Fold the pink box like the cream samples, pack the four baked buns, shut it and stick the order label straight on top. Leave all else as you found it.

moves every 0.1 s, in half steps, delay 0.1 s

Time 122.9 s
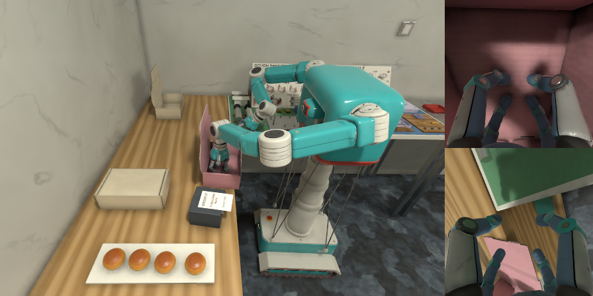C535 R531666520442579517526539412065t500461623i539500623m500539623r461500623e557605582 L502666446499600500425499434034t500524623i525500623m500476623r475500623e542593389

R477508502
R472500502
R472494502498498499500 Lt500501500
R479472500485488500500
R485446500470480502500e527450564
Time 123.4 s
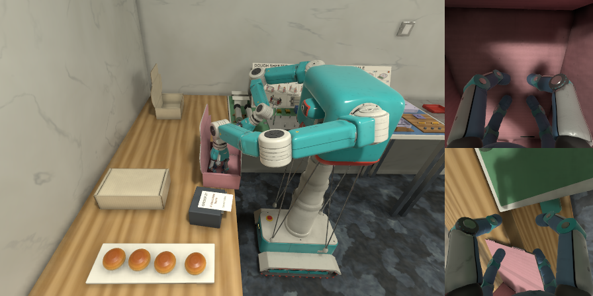C535 R525665521440579512529536411065t500461623i539500623m500539623r461500623e558603584 L502666446499600500425500434035t500524623i525500623m500476623r475500623e542593389

R489434495466476503500 Lm500497501
R488432484469476499500t500498500i502500500m500501500r498500500 Lt500501501
R488438471471476498500
R486444463472478496500m500500499
R484452456474478495500
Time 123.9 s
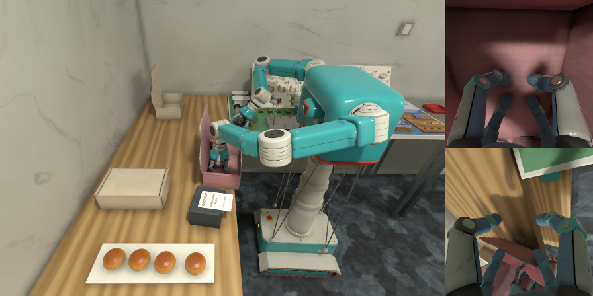C535 R523648515441578477549511413068t500459623i540500623m500541623r460500623e565590597 L502666446499600500425499434035t500524623i525500623m500476623r475500623e542593389

R483456451476478495500t500498500i502500500m500501499r498500500 Lm500496501
R488466447480478496500m500502500
R497480445484480497500t500499500
R507494440488482499500 Li501500503
R513504435492484500500m500502500
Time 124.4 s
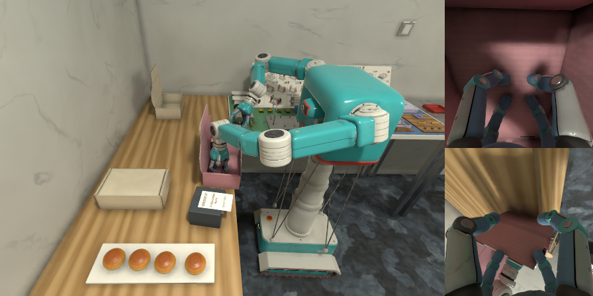C535 R522640500450573453565495424070t500458623i542500623m500541623r458500623e562588595 L502666446499600500425499434035t500524623i525500623m500476623r475500623e542593389

R515512436494484500500
R511514441495484503500 Lr502500500
R507512446499486504500m500500501
R504512449501488504500
R501514454502490507500m500499500
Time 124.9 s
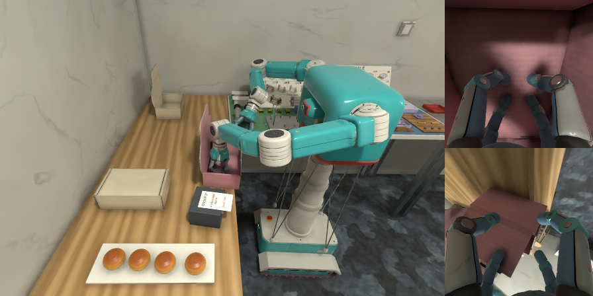C535 R525643484455570445574495433071t500458623i542500623m500543623r458500623e556594585 L502666446499600500425499434036t500524623i525500623m500475623r475500623e542593389

R500516456505492506500e480512463
R501524461508498502500e478512454
R497530466511502499500i499500500m500499500r501500500
R488534476517506492500t500505500i493500499m500493499r507500499 Lt500502500
R479530486520510487500t500510499i485500498m500485498r516500498 Li501500502m500498501
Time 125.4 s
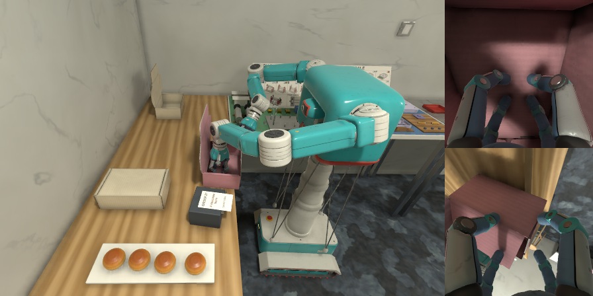C535 R525650475455574450575501434068t500459623i541500623m500541623r458500623e551597573 L502666446499600500425499434036t500524623i525500623m500475623r475500623e542593389

R474524495522512481500t500519495i473500492m500473492r528500492
R477520500525512478500t500527490i465500485m500465485r538500484 Lt500501500
R485514502525510480500t500515495i476500491m500477491r525500491
R487512500522510481500t500502500i489500497m500488497r506500499
R487514500522512483500t500494503i501500501m500496500r494500503 Lt500499500
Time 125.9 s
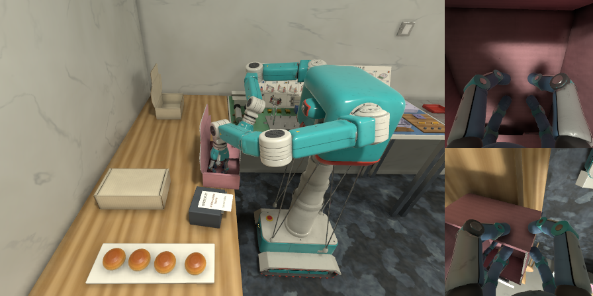C535 R523654475466590471570503429041t500476619i525500620m500530621r480500618e546591561 L501666446499600500425499434037t500526623i525500623m500475623r475500623e542594389

R489518501521512485500t500492503i504500502m500499501r491500504
R491516502514508489500t500492502i507500502m500501501r490500503
Rt500495502i509500503m500504502r492500503 Lt500499500m500499501
Rt500497501r494500502 Lt500498500
R493502504502504501500i504500501m500503502r496500502
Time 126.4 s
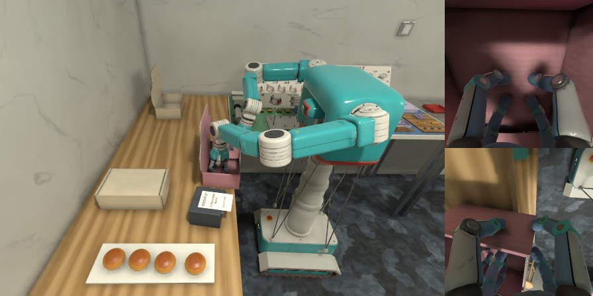C535 R523656475472594481567505426054t500466623i533500623m500534623r465500623e545590556 L501666446499600500425499434037t500525623i525500623m500475623r475500623e542593389

Rr498500501 Lr503500499
R495502503
R498500499500500500500r501500500 L498500499500500500500t500498500
Rm500499500 Lr499500500
Rr503500500 Lr498500501
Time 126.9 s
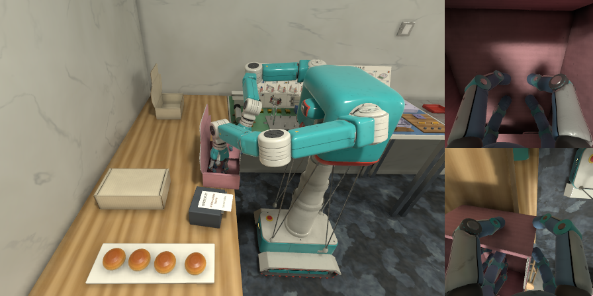C535 R522657475472594481567505426057t500466623i534500623m500536624r462500624e545590556 L501665446500600499425499434036t500524623i525500624m500474624r478500622e542593389

R499498502r503500499 Lt500501500m500501500
Rm500498499r504500499 Li501500500m500501499
Rr505500499 Li501500500r499500500
R499500502m500498499 L502512499m500501499
R499500504r506500499 L507524496
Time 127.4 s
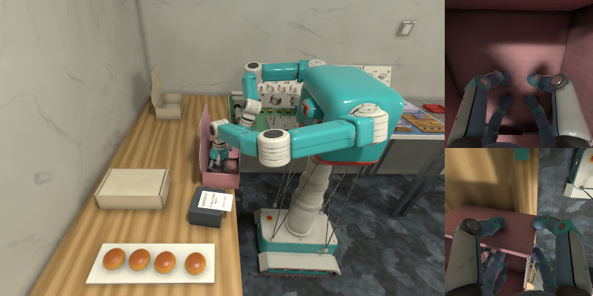C535 R522656475472594481567505425056t500466623i534500623m500536623r462500624e545590556 L501666446499600500425499434036t500525623i524500623m500475623r476500623e542593389

Rm500497500r507500499 L507526496502500499500
R497502503 L507526496i502500501
Rr508500499
Rr508500498 Li502500502m500500501
R499502504502502499500t500501500i498500499r505500498
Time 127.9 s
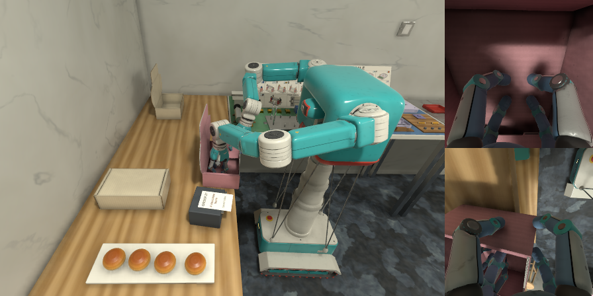C535 R522656475472594481567505426056t500466623i534500623m500535623r463500624e545590556 L501666446499600501425499434036t500525623i524500622m500475623r476500623e542594389

R506506502512504493500t500504499i493500498m500493498r508500498
R517512499525508484500t500506499i490500498m500489498r511500498
R522518496528508481500m500491498r511500498 Li503500502
R520524497523506484500
R511524499513502491500t500497501i505500501m500504501r501500500 Lt500500501
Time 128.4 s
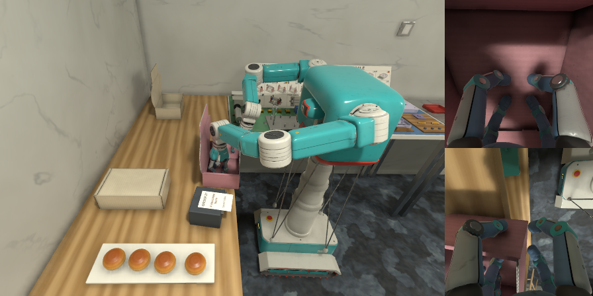C535 R526660475482598499564511424041t500471622i525500621m500526622r468500622e544590546 L501666446499600501425500434036t500525623i524500622m500476623r476500623e542594389

R504526501t500499501i502500502m500502502r498500501 Li503500503
R499520502502500499500t500503501i499500502m500498502 Lr500500501
Ri497500501 Lm500500501
R497502503t500505500i495500500m500495500 Li504500503
R498500506t500505500i494500500m500494500 Lm500500501
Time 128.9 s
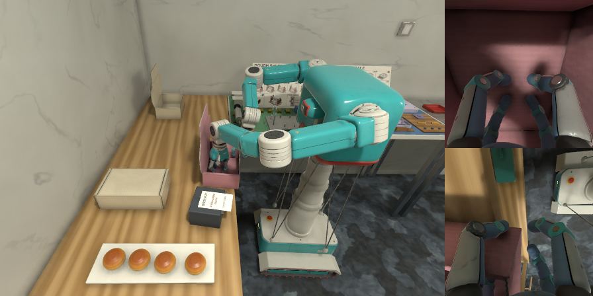C535 R527664475483599502564512424038t500474623i525500623m500525624r465500623e544592544 L501666446499600501425500434035t500524623i524500623m500476623r476500623e542594389

Rt500505500m500494500
R498500506t500505500i495500500m500494500r501500500
Rt500505500i494500500m500494500r501500500
R496500505500502500500t500505500i494500500m500494500r501500500 Lr500500499
R496500507t500505500i494500500m500494500r501500500 Li505500503
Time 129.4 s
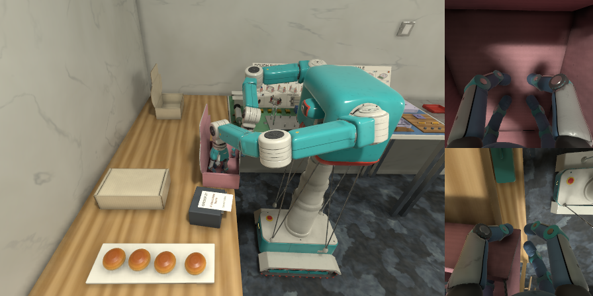C535 R527664476483599501564512424022t500482623i517500624m500517624r462500623e544592545 L501666446499600501425500434035t500524623i524500623m500476623r476500623e542594389

R496500507t500505500i494500500m500494500r501500500
R496500507t500505500i494500500m500493500r501500500
R496500507t500505500i494500499m500493499r501500500 Lr500500501
Rt500499500i494500499m500493499r501500500
Ri494500499m500493499
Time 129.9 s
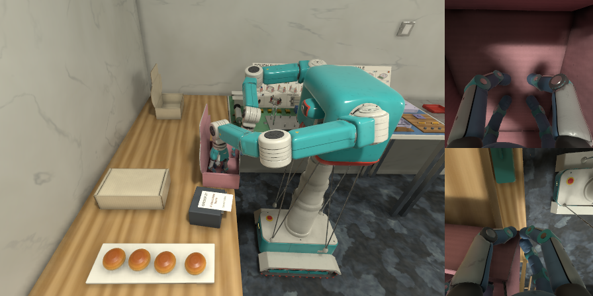C535 R527664477483599501564512424008t500487624i509500623m500509624r460500623e544592546 L501666446499600501425500434035t500524623i524500623m500476623r476500623e542594389

R494498507i495500500m500499500r501500500 Li506500503
R494492507t500502499i495500499m500496498r502500500
R494488507t500513494i483500489m500481488r520500496
R494486505t500522486i471500475m500469474r535500487 Lm500499500
R495492503t500524483i467500467m500464466r543500480 Lr500500499
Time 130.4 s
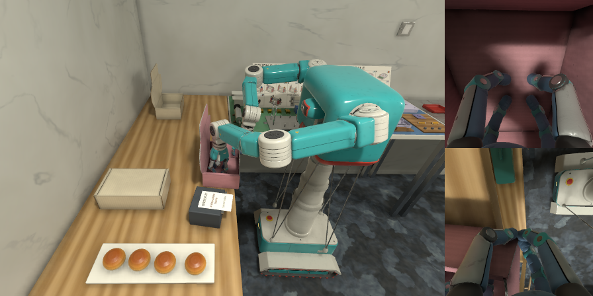C535 R528663477483599501564512424000t500491621i504500622m500505623r461500624e544592547 L501666446499600501425500434035t500524623i524500623m500476623r476500623e542594389

R494498500t500521484m500467467r542500479
R494500498t500520485i469500470m500467468r541500480 Li507500503
Rr539500481
Rt500521484r532500485 Li508500503m500499501r500500501
Rt500522483i469500470r523499489
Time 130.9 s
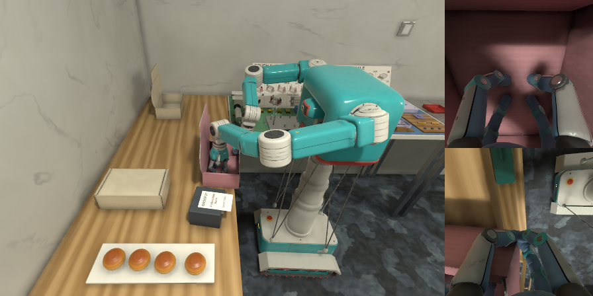C535 R527663477483599501564512424000t500492620i504500622m500505622r480500618e544592547 L501666446499600500425499434035t500524623i523500623m500476623r476500623e542594389

Rt500522482r513499494
Rt501522482r510498496
Rt501516488i472500475m500470473r505497498 Li509500503
Rt501513491i476500481m500474479r500496501
Rt501511493i479500484m500476482r496495502 Lm500498501
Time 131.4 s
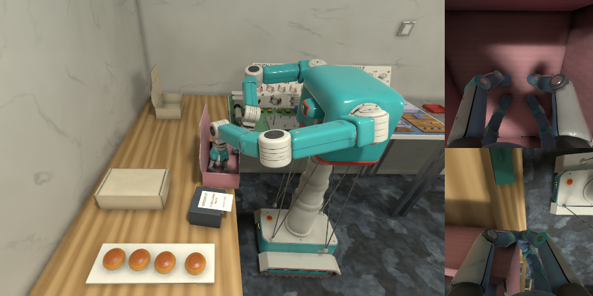C535 R527663478483599502564512424000t500493620i504500622m500505623r481500618e544592546 L501666446499600500425499434035t500524623i523500623m500476623r476500623e542594389

Rt502510494i481500486m500478484r494494502
Rt500510495i480500487m500478485r500495500 Li510500503
Ri481500488m500479486r503495499
Rt500509495i482500488m500479487r505500498
Rt500509495i482500488 Lr499500500
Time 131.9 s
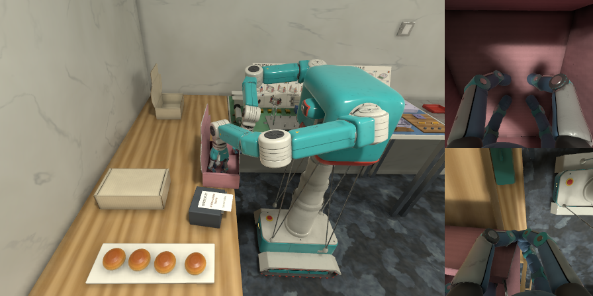C535 R527663478483599502564512424000t500492621i505500622m500506623r479500619e544592546 L501666446499600501425499434035t500524623i523500623m500476623r476500623e542594389

Ri482500489m500479488r503500499 L507518496t500495500i499500502m500504501r505500500
Rr502500499 L507492496i497500501m500505500
Rt500509495m500480487 L509466496502500499500t500501500i503500501m500499500r499500500
R499498498m500479487 L506438500508500502500i504500500
Rt500506497i486500492m500483491r498500501 L510424503515500506500
Rt500506498i487500493m500484492 L513420504524502509500i501500499
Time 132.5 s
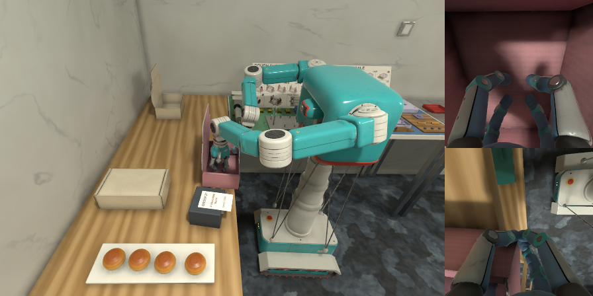C535 R527663477483599502564512424000t500492621i505500623m500506624r478500620e544592546 L502658446499600504425502434035t500524623i525500624m500476623r476500623e543589383

Rm500483492 L515418506532504511500e520468437
Ri486500492m500482492 L519418508536506513500
Rt500507497i485500492m500481493r501500500 L516428509532504511500
Ri484500492m500481492 L512462503519502506500
Rr502500499 L504488501
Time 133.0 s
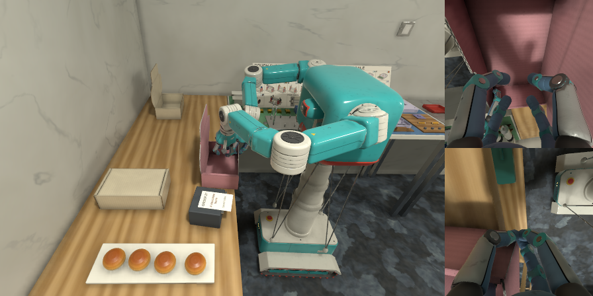C535 R527663477483599502564512424000t500493622i506500624m500505627r476500621e544592546 L506638448489594531422511438037t500525623i525500623m500475623r475500623e549583369

Rt500508496i482500493m500480490r503500499
hold
hold
Ri481500491m500479489r503500499
Rt500508496i480500490m500478489 L504498501
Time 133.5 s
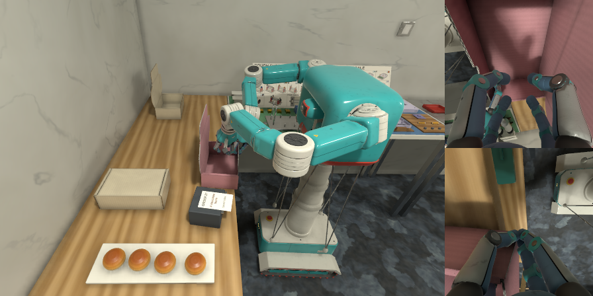C535 R527663477483599501564512424000t500493623i505500627m500505627r477500620e544592546 L506638449489594532422512439037t500525623i525500623m500475623r475500623e549584369

Rr504500499
Rt500509495i479500489m500477488
Ri478500489r505500499
Rt500509495i477500488
Rt500507496i478500489m500482490r503500499 L504498499
L526502481494498507500
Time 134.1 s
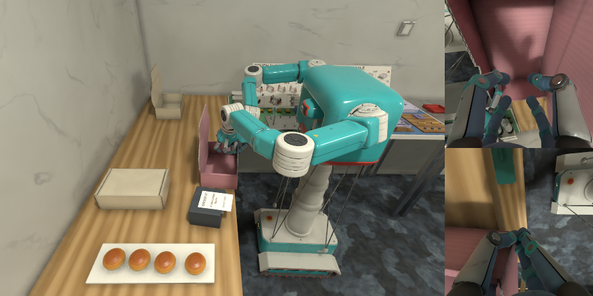C535 R527663477483599502564512424000t500494623i507500628m500500625r477500621e544592546 L506638449489594532422512439037t500525623i525500623m500475623r475500623e549583369

Rt500508496m500484491 L555508456487496515500
L571510442482496520500
L576510441481494522500
L568514445482494520500
Ri477500489 L560522451482496518500
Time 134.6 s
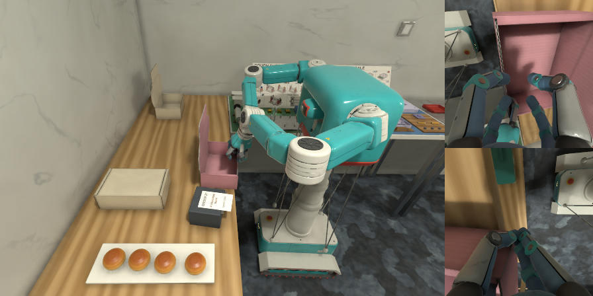C535 R527663477483599501564512424000t500493623i508500628m500499625r477500621e544592546 L521641436474595519424492435037t500525623i525500623m500475623r475500623e557580356

L542534462485496516500
Rt500509495r503500499 L526544474487496515500
L511552482490494514500
L503556488490494512500
R496498505 L496538501494496507500
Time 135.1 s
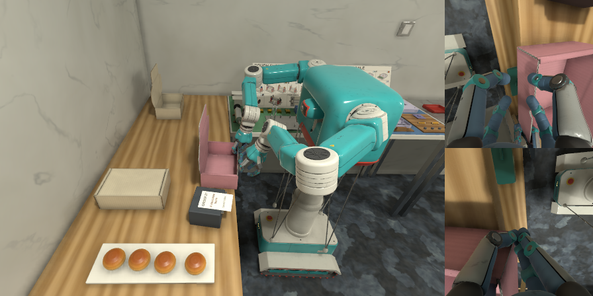C535 R527663477483599502564512424000t500493623i508500628m500499625r477500621e544592546 L529652428460591506430473434037t500525623i525500623m500475623r475500623e559587355

R490498512500498500500 L486514513
R479498523500496500500 L478500525499496502500
R470498533500494500500 L473496534500494500500
R464498539500494500500 L472496538500494500500r499500500
R463498541500494500500 L474496540500494500500
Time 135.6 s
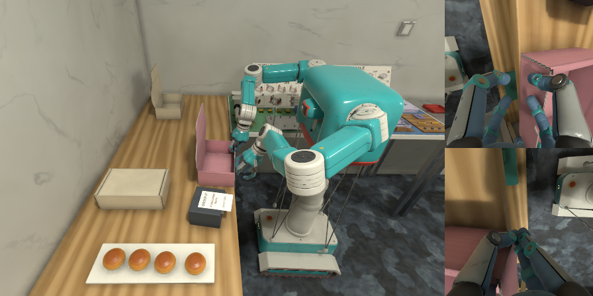C535 R521663483483599501566512426000t500493623i508500628m500499625r477500621e545591552 L523656433458591502433471432037t500525623i525500623m500475623r475500623e553591363

R463498541500494500500t500510495i476500488 L474496540500494500500e474504547
R464498539500494500500t500510495i477500489 L474496540500494500500e475498543
R470498531500494500500 L480498532500496500500e482500534
R482498520 L488498521500496500500e489506524
R491496510 L493496510
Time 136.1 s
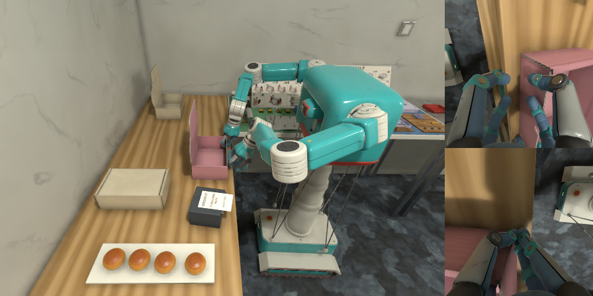C535 R512663492483599500570512430000t500493624i507500628m500499625r477500621e545591558 L517656442458591500436471429037t500525623i525500623m500475623r475500623e548591373

L499498504
R502498501r504500499 Lr499500500
Rt500510494i476500488m500484491
hold
Rt500511494
R504496501i475500487r505500498
R506496502m500483490
hold
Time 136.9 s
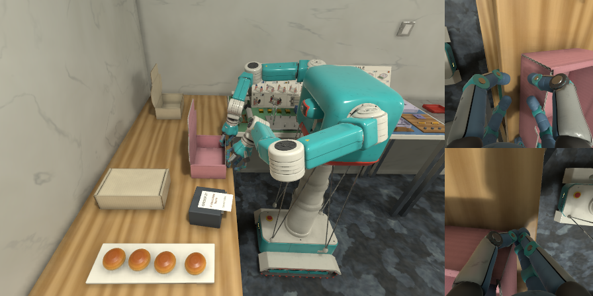C535 R511663493483599500570512430000t500493623i507500628m500499625r478500621e546591559 L516656443458591500437471428037t500525623i525500623m500475623r474500623e547592373

Rt500511494i474500487
Rm500482489r505500498
Ri474500486r506500498
Rm500482489 L503490497t500505500i505500500m500495500r495500500
R501496498t500502497i486500493m500493496r503500500 L509466484500502500500t500513500i513500500m500487500r487500500
R501496496499500502500t500489499i506500496m500513499r498500501 L513442468501504498500t500519500i520500500m500480500r481500500
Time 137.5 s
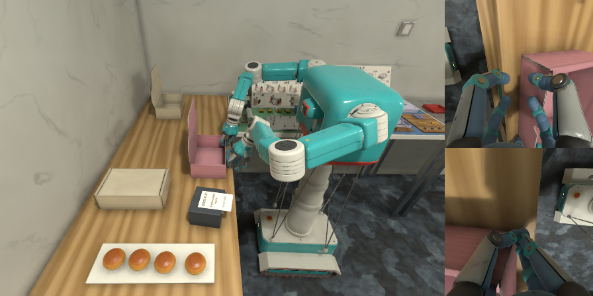C535 R511663493483599500570512430000t500494623i507500628m500500625r478500621e546591559 L517653442458591500436471429046t500530624i529500623m500471623r470500623e548590371

R501494496t500485500i518500496m500525499r496500503 L509434455499504498500
R499494496t500480500i517500496m500526500r495500502 L498440443497502497500
Rt500487501i516500497m500521500 L480452427495500494500
R499490498m500511499r498500500 L461462412495498494500
R501462498 L450470400495498494500
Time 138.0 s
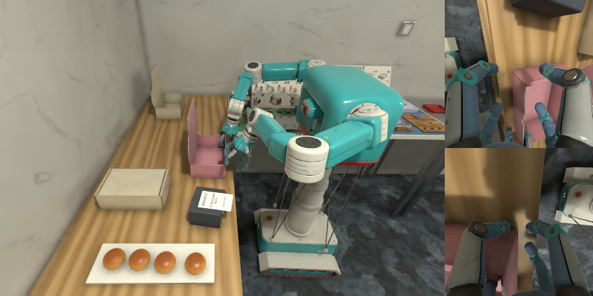C535 R511662492483598500570512430037t500474623i525500624m500524624r473500623e545590558 L513639425461592498434471430077t500545623i545500623m500455623r455500623e557579357

R500432500i502500499e498458506 L445474394493498494500
R502420501499502502500e498450506 L443480394493498496500
R505422504 L443486394495498496500
R516430515499502498500 L442496393494498498500
R531436528 L439500395494498500500
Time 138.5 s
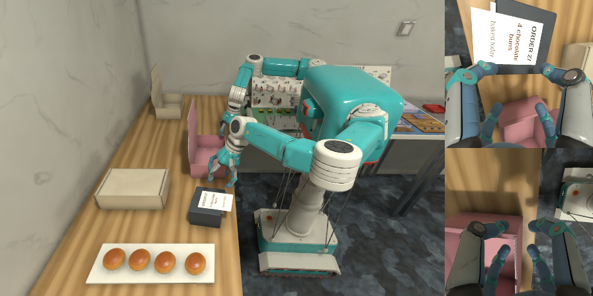C535 R512644494483598500569512429040t500473624i526500623m500526623r473500623e546579562 L498636396465594493434471430077t500545623i545500623m500455623r455500623e566575348

R550448542497500497500 L441504395494498500500
R563456554495500494500 L443506394496498501500e506500495
R570460560493500494500 L442508393495498503500
R572462561495500494500 L441508395493498502500
R574462561495500494500 L441510395493498502500
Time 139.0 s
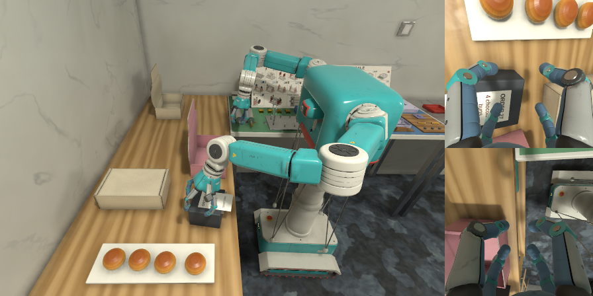C535 R528632508486599495569506428040t500473624i527500623m500526623r473500623e553572580 L481638367466593488436467431077t500545623i545500623m500455623r455500623e567577347

R567464557495500494500 L441508395495498503500
R540478535497500495500 L446508401495498503500
R516492511 L448508408495498503500
L464506437
L487500473
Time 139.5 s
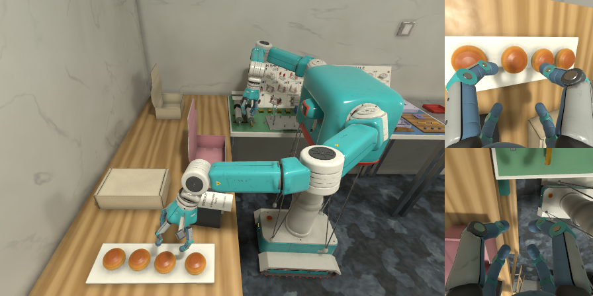C535 R537628515489599493570503428040t500473624i527500623m500526623r473500623e560569590 L468641343465592485437464431077t500545623i545500623m500455623r455500623e559583354

hold
hold
hold
hold
R500496500
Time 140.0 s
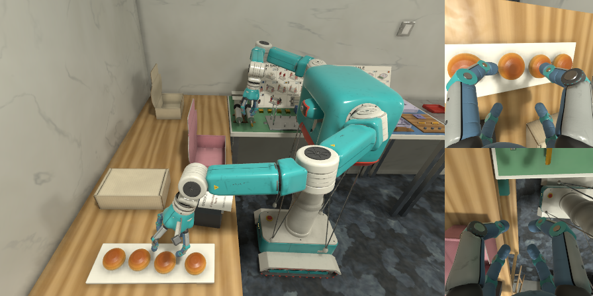C535 R537628515489599493570503428040t500473624i527500623m500526623r473500623e559569590 L467641342464592484437464431077t500545623i545500623m500455623r455500623e559583355

R500496500 L502496501
hold
hold
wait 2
B506500501
B518500503
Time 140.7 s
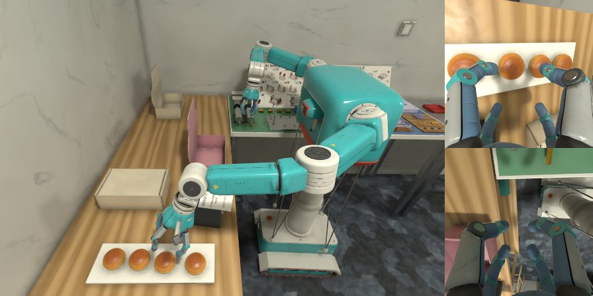C535 R537628515489599493570503428040t500473624i527500623m500526623r473500623e558569590 L467640342464592484437464431077t500545623i545500623m500455623r455500623e558583355

B533500507
B544501511
B553501512
B557501511
B557502509
